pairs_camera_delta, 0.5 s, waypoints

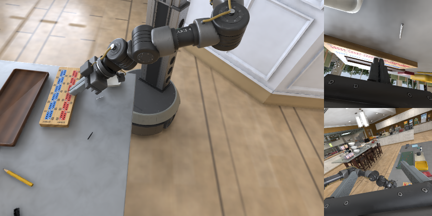R -256 -534 510, 46 78 -43, -88 33 -34, 110. L -285 -57 685, -82 48 31, 24 78 -57, 2. Camera 573, 15 -61 -78

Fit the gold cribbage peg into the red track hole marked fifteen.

R: position x=+0 y=+0 z=+0 | L: position x=-1 y=+2 z=+2 rotation rx=+0.1 ry=+0.3 rz=-0.2 grip=+20
